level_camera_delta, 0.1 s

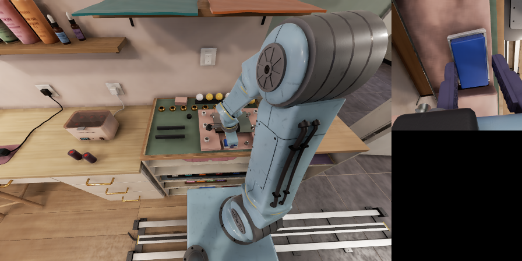R 166 529 369, 21 98 0, 4 -1 -100, 39. Base. Camera 576, 0 79 62, 100 0 0

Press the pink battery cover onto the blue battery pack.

R500497502500500501509
